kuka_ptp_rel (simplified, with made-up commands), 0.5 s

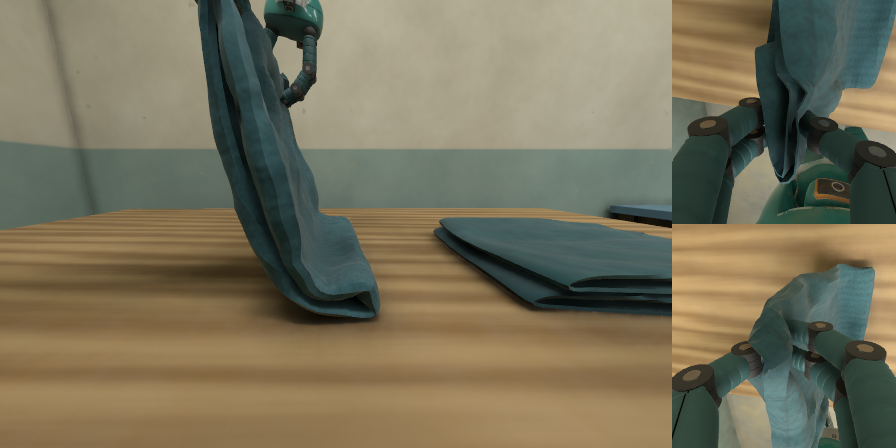R joints 154 58 -102 74 -52 86 -24, 588 -108 248, 7 19 -98, -35 -92 -20, 3, tips 0 -14 145, 12 7 146, -12 5 147. L joints 151 36 -73 95 -61 109 -16, 385 -24 249, 8 20 -98, -35 -91 -22, 3, tips 0 15 145, 12 -5 147, -12 -5 147. Torso joints 323. Base. Head -22 12. Camera 174 -35 117, 91 -37 -21, -37 -93 0

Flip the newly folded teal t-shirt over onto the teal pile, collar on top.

R: PTP_REL {A1 -6.15, A2 0.14, A3 9.14, A4 -0.28, A5 -5.53, A6 3.61, A7 2.37}
R: GRIP(0.0)
L: PTP_REL {A1 -4.21, A2 -1.36, A3 4.22, A4 -0.53, A5 -2.24, A6 3.00, A7 1.28}
L: GRIP(0.0)
SET_torso({t1 19.1})
